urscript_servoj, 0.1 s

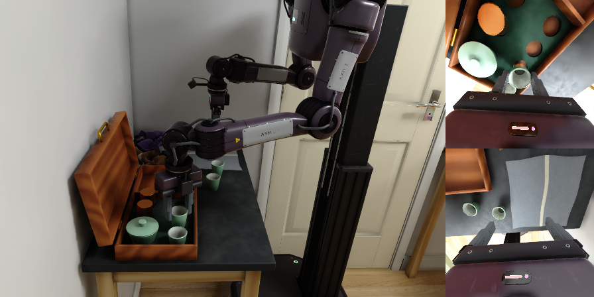R joints -13 5 -20 115 -1 -101 22, 357 -115 167, 0 0 -100, 0 -100 0, 110. L joints 7 4 13 79 -29 -86 -45, 475 300 77, 0 0 -100, -87 -50 0, 46. Torso joints 945. Base. Camera 454 1040 600, -10 -90 -41, -99 8 6
servoj([-0.2296, 0.0825, -0.3515, 2.0017, -0.0193, -1.7570, 0.3799]) # right
rq_move(0) # right
servoj([0.1214, 0.0674, 0.2336, 1.3727, -0.5097, -1.4955, -0.7775]) # left
rq_move(147) # left
set_torso([0.945])
set_base([0.000, 0.000, 0.0000])

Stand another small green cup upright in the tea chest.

servoj([-0.2288, 0.0820, -0.3513, 2.0004, -0.0194, -1.7571, 0.3795]) # right
servoj([0.1184, 0.0735, 0.2257, 1.3603, -0.5060, -1.4770, -0.7752]) # left
rq_move(158) # left
